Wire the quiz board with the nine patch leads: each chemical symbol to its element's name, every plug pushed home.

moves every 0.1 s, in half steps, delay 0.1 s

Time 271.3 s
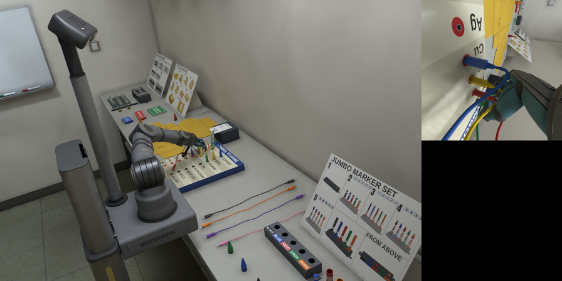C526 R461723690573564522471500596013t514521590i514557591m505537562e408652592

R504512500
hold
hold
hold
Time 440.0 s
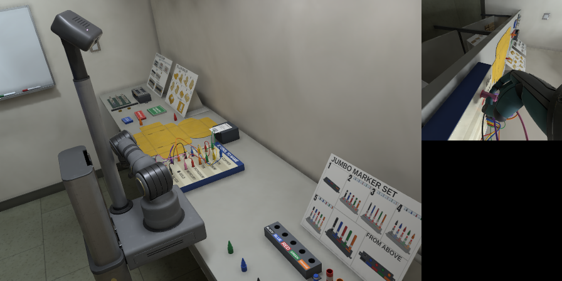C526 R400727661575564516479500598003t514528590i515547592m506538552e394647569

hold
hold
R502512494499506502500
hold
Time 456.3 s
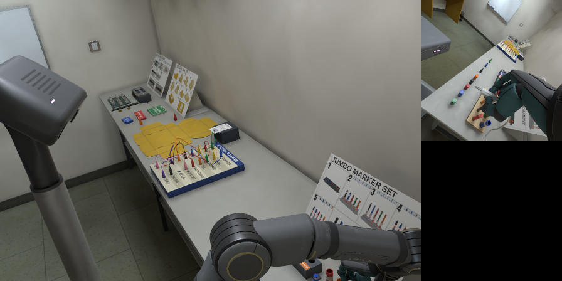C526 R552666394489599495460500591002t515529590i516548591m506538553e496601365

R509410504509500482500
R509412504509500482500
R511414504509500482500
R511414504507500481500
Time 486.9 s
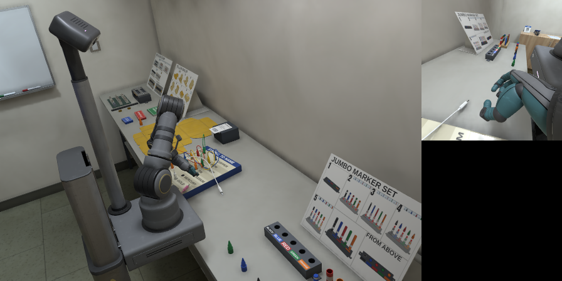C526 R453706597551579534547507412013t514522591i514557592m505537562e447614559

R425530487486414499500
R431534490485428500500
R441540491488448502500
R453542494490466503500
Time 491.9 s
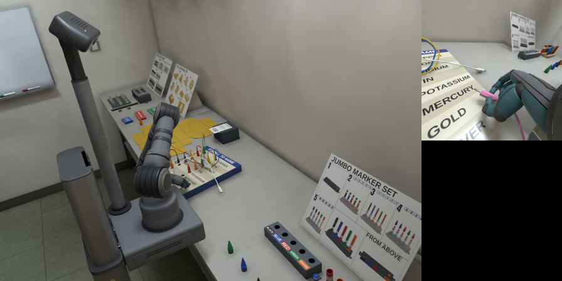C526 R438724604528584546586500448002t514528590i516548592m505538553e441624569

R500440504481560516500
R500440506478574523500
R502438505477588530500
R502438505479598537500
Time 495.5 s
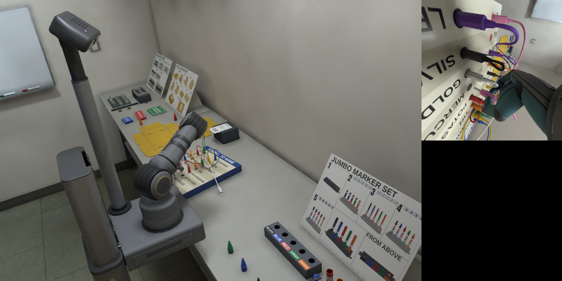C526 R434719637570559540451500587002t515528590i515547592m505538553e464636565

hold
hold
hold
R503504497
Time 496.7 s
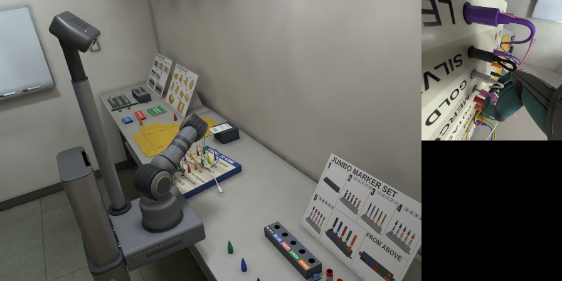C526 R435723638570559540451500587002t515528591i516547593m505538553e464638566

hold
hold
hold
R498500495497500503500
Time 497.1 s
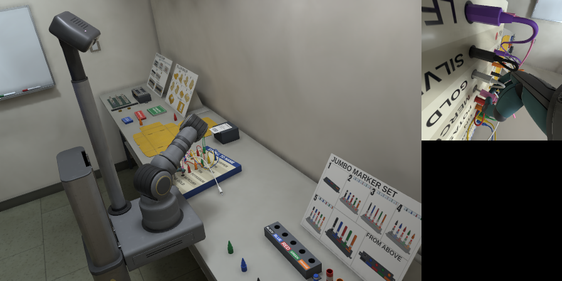C526 R435723638570559540451499587002t515528591i516547593m505538553e464638566

R493500491495500507500t502518490i503483488
R493508491494500510500i503482487
R497516492494500510500
R500520494t503518489i504482487
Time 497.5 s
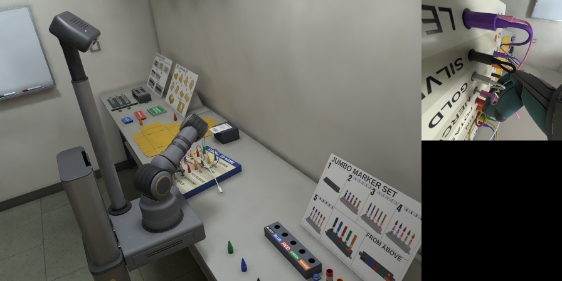C526 R434723637568562539451500587002t514528591i516547593m505538553e464638566

R502522494496498505500
R502518494497490501500
R502516494497480501500e517506490
R502516494497474501500
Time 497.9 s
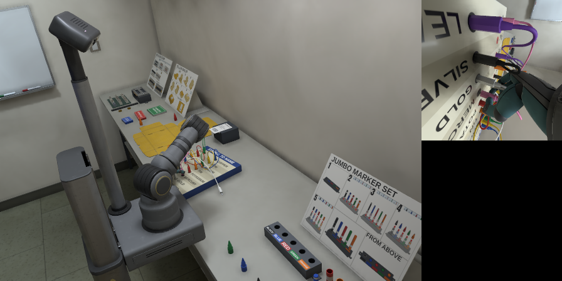C526 R434725637566564540448500586002t513528590i515547593m505538553e465639566

R504516495497470501500
R504516495497468501500
R504516495498468499500
R504512495500468500500
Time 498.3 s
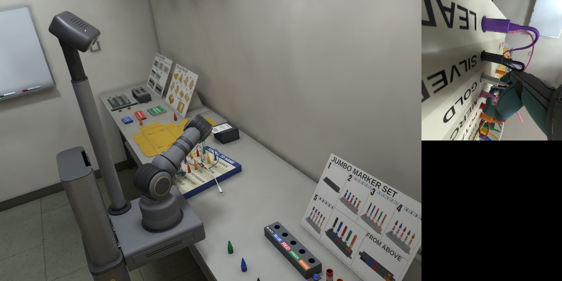C526 R433726637559564550436500577002t513528590i515547593m505538553e468638563

R504514495498470499500
R504514495497476501500
hold
hold
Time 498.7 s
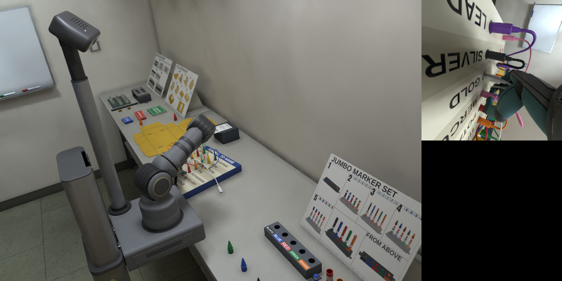C526 R433727637551564558425500566002t513528590i515548593m505538553e471637560

hold
hold
hold
hold
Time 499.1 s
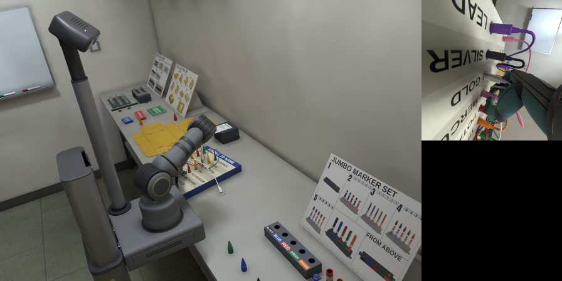C526 R433727637550564559424500565002t513529590i515548593m505538553e472637559

hold
hold
hold
hold
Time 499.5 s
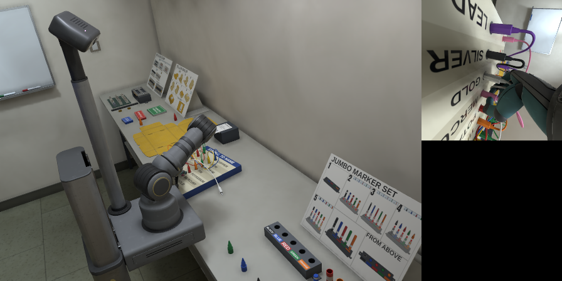C526 R433727637550564559424500565002t513529590i515548593m505538553e472637559

hold
hold
hold
hold
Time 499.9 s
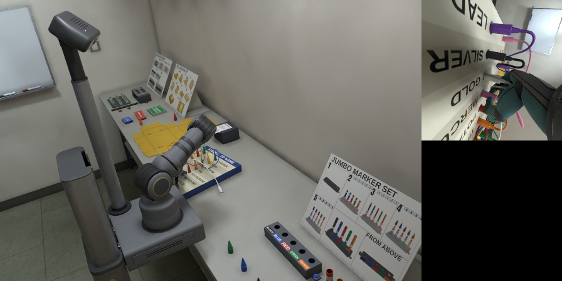C526 R433727637550564559424500565002t513529590i515548593m505538553e472637559

R503506497t504518491
R503500497t503513494i503486491m500500501
R503498497t502503499i501498496m500500505
R503496497t501494501i499508498m500499509
R501484496t500492502i499509499e503490493
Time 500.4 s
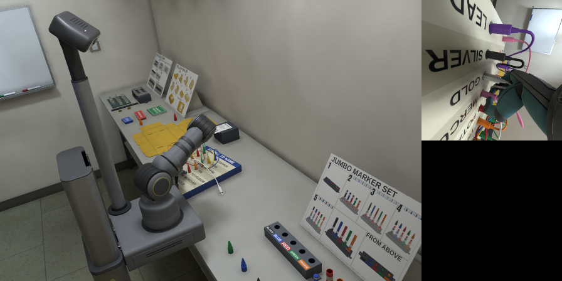C526 R433726637550564558424500565002t514529590i515548593m505538554e472636559

R500466496t500491502i499509500
R496440494t500496500i499505500
R494420489i500501500m500500501
R490402481500498500500t500501499i500499500e479412455
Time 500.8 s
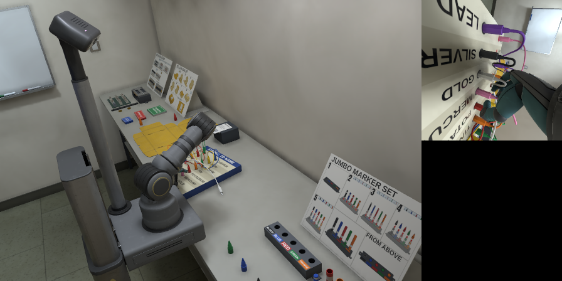C526 R433722636550565558424500565014t514521591i514558591m505537562e471633557

R490390472497496503500e474402436
R499388465487486510500
R518394460478474517500
R551412454465462523500
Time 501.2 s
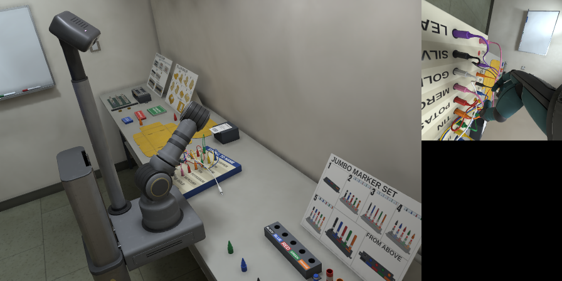C526 R432706633547566558422500563013t514521590i514558591m505537562e468618548

R581432448453450526500
R611464448440440526500
R630496451431432526500
R639528454425428521500
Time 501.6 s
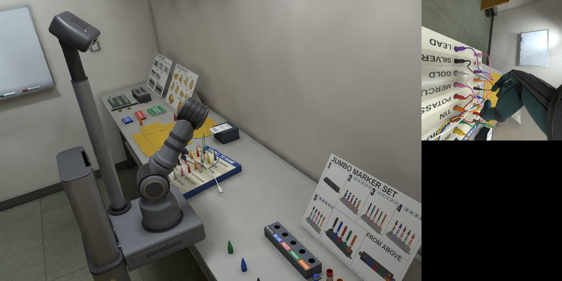C526 R440695626524583550410501543013t514521590i514558591m505537562e470610531

R635554459421426516500
R623578463422430507500
R603594468427438499500
R582602473438448494500
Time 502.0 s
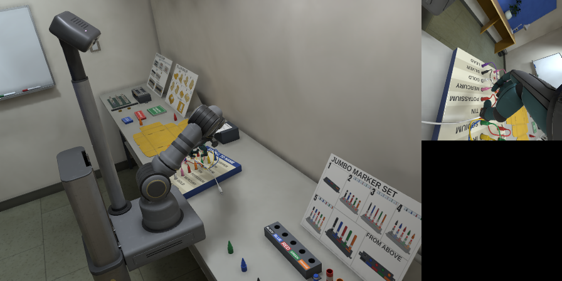C526 R459701619501598519400500504013t514521590i514558591m505537562e477623541

R563602478450458491500
R549594481464470492500
R536584484477482493500
R527570487
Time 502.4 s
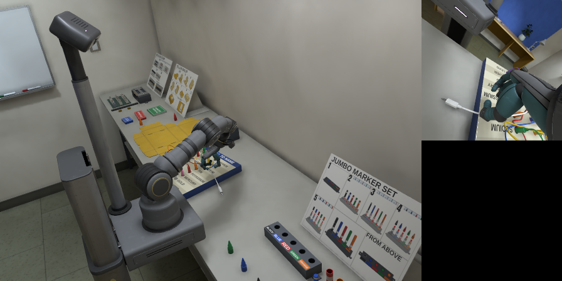C526 R471716615501599490402499479013t514521590i514558591m505537562e475642558

R519554490
R514534493
hold
hold
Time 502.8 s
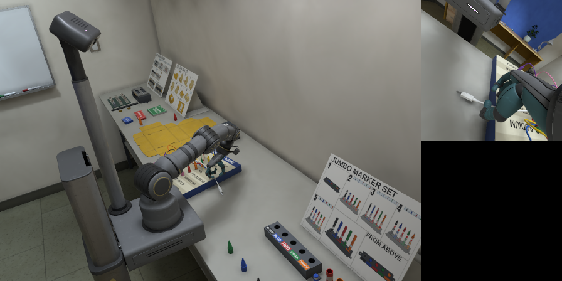C526 R474726613504599485403500475013t514521590i514558591m505537562e473650561

hold
hold
R503510488498498499500
R506520479
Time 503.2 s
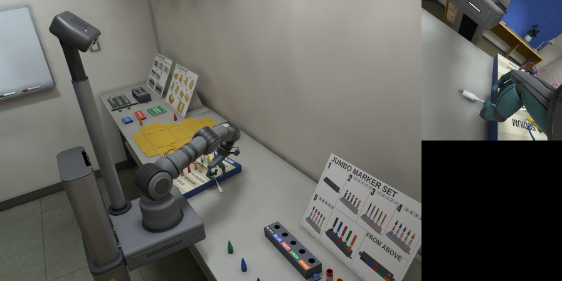C526 R475727613504599485403500475013t514521590i514558591m505537562e473651562

R510532470496498499500
R511540468494498498500
R509544471494498498500
R505542476
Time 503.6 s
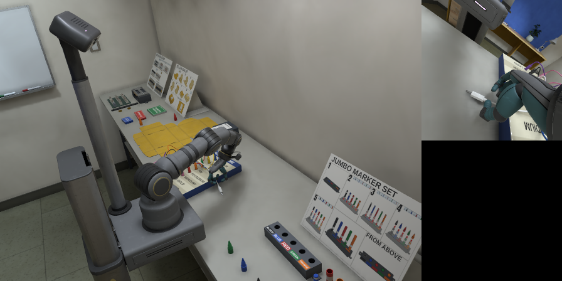C526 R476732609505598482403500474013t514521590i514558591m505537562e475652561

R504536484
R502528490
R501518496
hold
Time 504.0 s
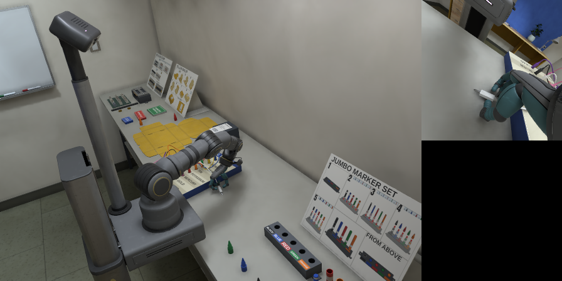C526 R476738607505598481403500474013t514521590i514558591m505537562e475655561

hold
R501500498
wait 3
Rt500502500i500497500
Rt501504500i501495500
hold
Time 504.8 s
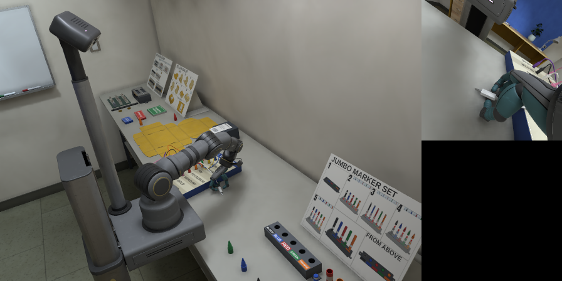C526 R476738607506598481404501474013t514522590i514557591m505537562e475655561

Rt500503500i500495500
Rt500502500i500495500
Rt500502500i500495500
Rt500502500i501495500
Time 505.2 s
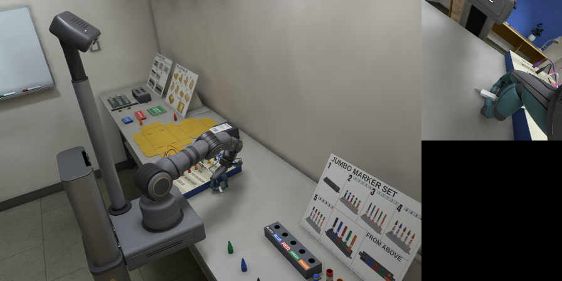C526 R476738607506598481404501474006t515526590i515551592m505537562e475655561

Rt500501500i500499500
Rt500501498i500497498m500500499
Rt501505497i501494496m500500497
Rt501508496i502492495
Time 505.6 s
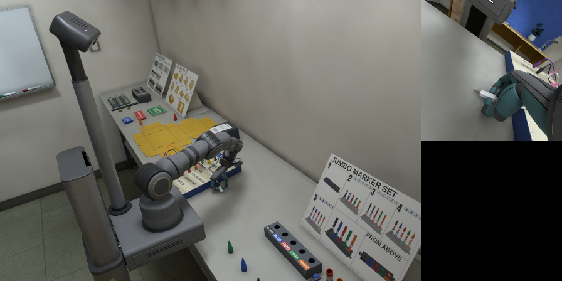C526 R476738607506598481404501474004t515526591i515549592m505537562e475655561

Rm500500497
Rt501509496i502492496m500500497
hold
Ri501491496m500500497
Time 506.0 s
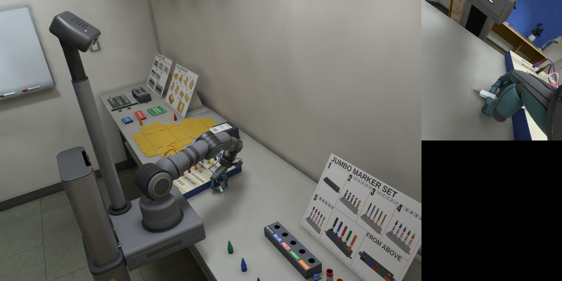C526 R476738607506598481404501474003t515527590i517548591m505537558e475655561

hold
hold
Ri499491495m500500498
R501496498t501511495i499490494m500500498
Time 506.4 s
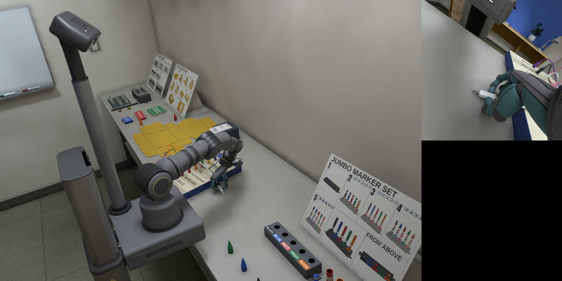C526 R476738607506598481404501474003t515527590i518547592m505537556e475655561

R501484498t502515492i501487491
R498466499i502486491m500501498
R489444500502502501500t502516492i502485491
R480424503506506502500t502514493i503487492
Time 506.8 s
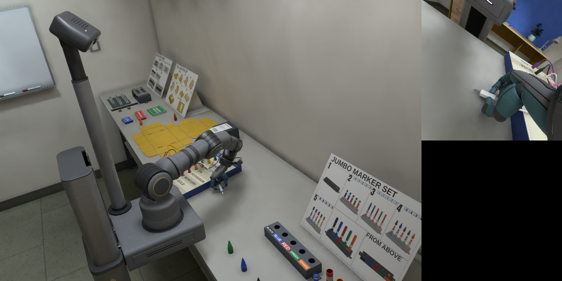C526 R476736607506598481404501474002t515527590i515547592m505537554e475654560

R464402505514516503500t501510496i502491495
R446390506524528505500t501507497i501493496
R425386509534540507500t501509496i501491495
R404390513543550506500t501511495i501490494
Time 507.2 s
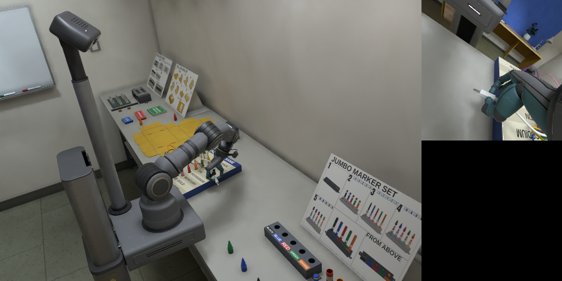C526 R472723608504599487402501481003t515527590i516547592m505538553e477641555

R386400515551558503500t502512494i503489493
R374410518556566499500t502514493i503487492
R366424522559570491500t502515492i503486490
R362438527562572486500t502516492
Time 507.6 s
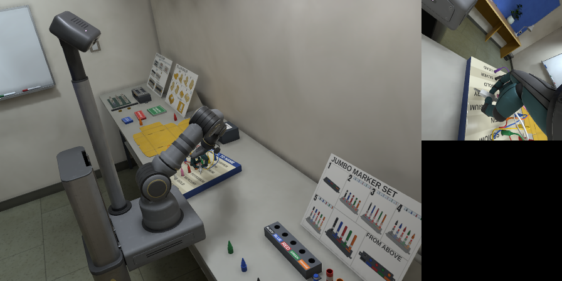C526 R455707612502599513400501510002t515528590i515547592m505538553e476620539

R357452533560574479500i503485490
R357466540557574476500
R362478548552570471500e376444556
R368484555549564470500e384476591
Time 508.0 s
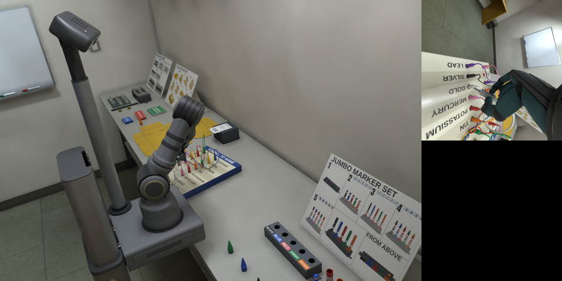C526 R433698619523590538412502548002t516528591i516547592m505538553e464606531

R378492568544560466500e403518625
R384502579536558463500e404556649
R394520591529552464500e401586656
R409538597522546468500e396608648
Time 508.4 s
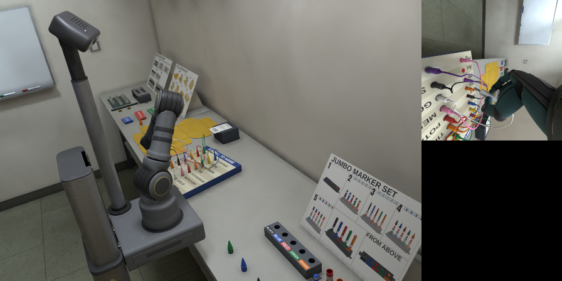C526 R414695631550573546433499574002t516528591i516547592m505538553e448605548

R435564582515532474500e413614620
R464586557
R487596532
R500592517
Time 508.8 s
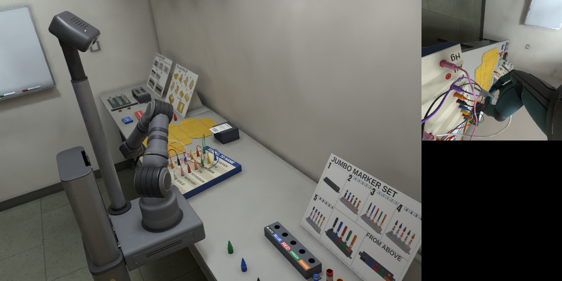C526 R403703644569560540450500587002t516528591i516547592m505538553e434621569

R504580510
R506564507t501516491i503484490
R506542502
hold
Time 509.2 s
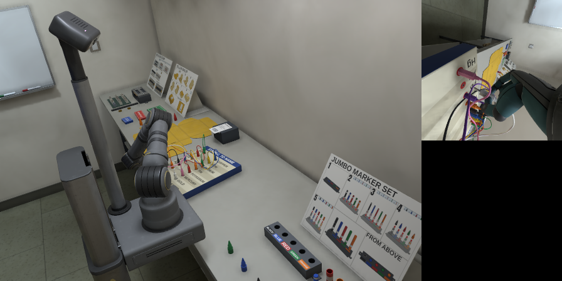C526 R403716647571559540451500587002t515528591i516547592m505538553e431631575

R503508499
hold
hold
hold
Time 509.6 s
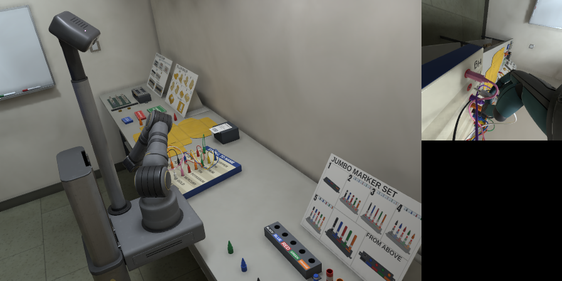C526 R403719647570559540450500587002t515528591i515547592m505538553e431633575

hold
R503506499
R504512500
R506514500
R507512505
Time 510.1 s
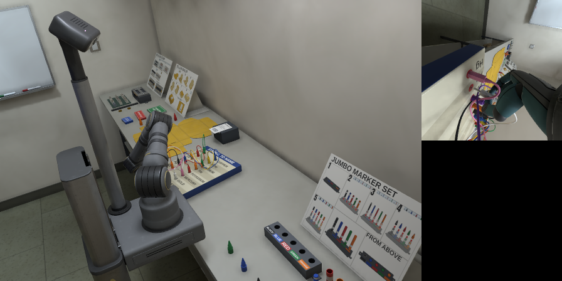C526 R403720647570559540450500587002t515528591i515547593m505538553e431634576

R506510507
R506508507
R503508503
R503508499
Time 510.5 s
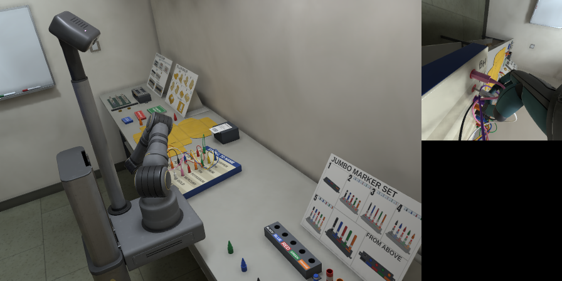C526 R404722648570558540450500587002t515528591i515547593m505538553e431635576

hold
Rt501515492i503485490
hold
Rt502516491i504484489
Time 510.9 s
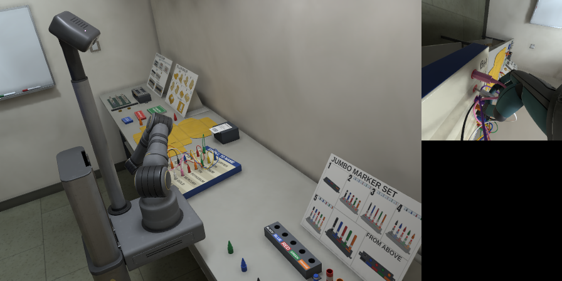C526 R404723648570559540450500587002t515528591i516547593m505538553e431636577

Rt502517490
hold
hold
hold
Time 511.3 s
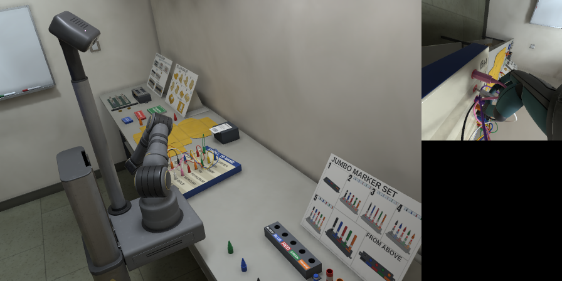C526 R404723648570559540450500587002t515528591i515547593m505538553e431636577

R496500494499500504500
R491502490495500507500t502519489i504482487
R491508490494500510500
R495514491494500510500
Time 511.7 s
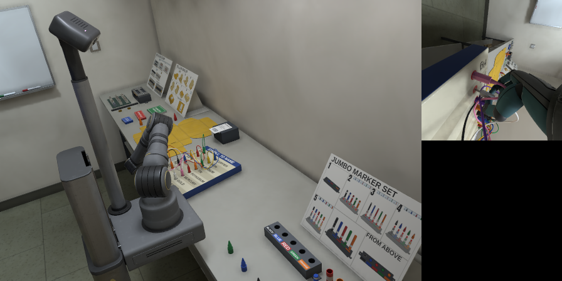C526 R403723647569560540451500587002t514528591i515547593m505538553e431636576

R499518493
R500520494
R502516494497490501500
R503516493497480501500
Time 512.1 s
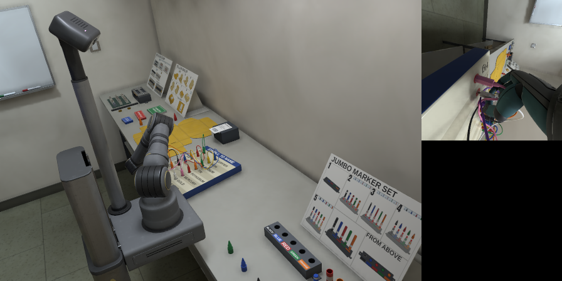C526 R403725647567563539450499587002t513528591i515547593m505538553e432636577

R503516493497472501500
R505516493497470501500e529498497
R505516493497468501500e532498496
R505516493497468501500e532500496
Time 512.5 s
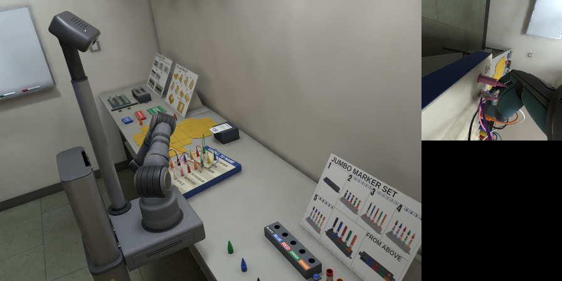C526 R402726647562564546441499580002t513528590i515548593m505538553e434635576

R504516495498468499500e530500495
R506512496498470499500
R504512495498476499500
hold
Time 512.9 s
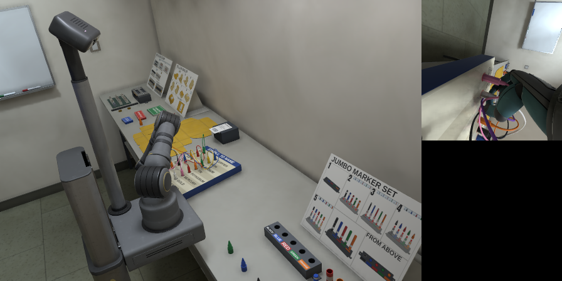C526 R402727647552564557427500568002t513528590i515548593m505538552e439635575

hold
hold
hold
hold
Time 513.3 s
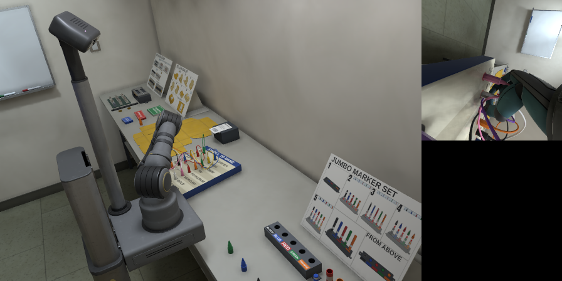C526 R402727647550564559424500565002t513528590i515548593m505538552e440634575

R503506497t504516491i504483487m500500501
R503500497t503508496i502493493m500499504
Rt502497500i500505498m500498507
R503496497t501493501i499509498m500499506
R501486496t501491502i499510499m500500506
